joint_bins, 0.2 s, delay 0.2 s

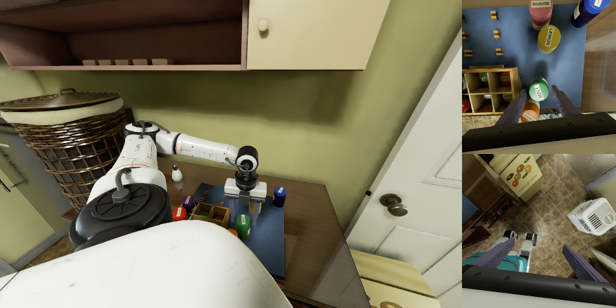R joints 151 52 -111 118 -45 99 -117, 303 -218 392, 0 0 -100, 0 -100 0, 128. L joints 86 93 -97 126 -96 81 -91, 308 407 99, 0 0 -100, 82 -57 -1, 68. Torso joints 361. Base. Head 65 29. Camera 108 82 582, 37 79 -48, 91 -42 0

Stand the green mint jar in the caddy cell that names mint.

128 128 128 128 128 128 128 255 128 128 128 128 128 128 128 83 128 128 128 128 128 128
